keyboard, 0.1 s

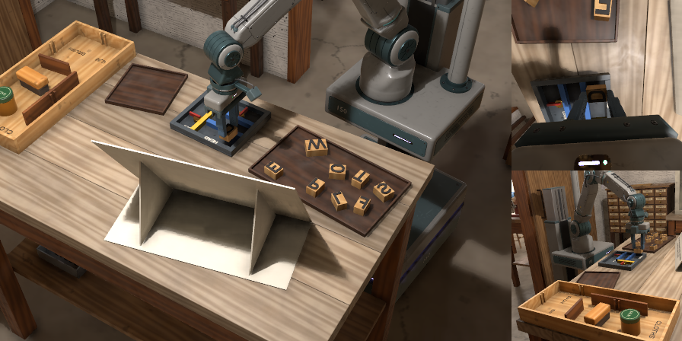R -86 1161 1295, 0 100 0, -57 0 -82, 37. Camera 1224, -1 71 70, 100 2 0

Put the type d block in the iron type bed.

> f1 w1 x37
